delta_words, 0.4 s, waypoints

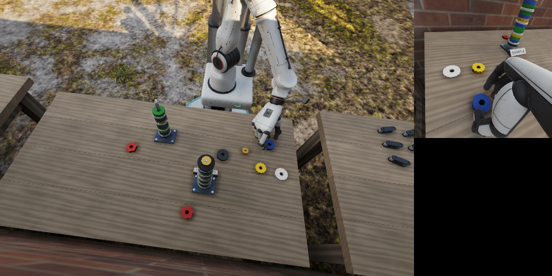R 342 825 443, 28 91 -32, -75 0 -66, 33, tips 22 28 161, 22 104 162, 9 62 105, -14 57 94, -31 55 85. Base. Camera 853, 3 87 49, 100 -4 0

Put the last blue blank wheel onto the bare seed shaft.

R left 1 down 22 tipaway 0 open 1t501500500i500500499m500500499r500500500l501500499 B500500500
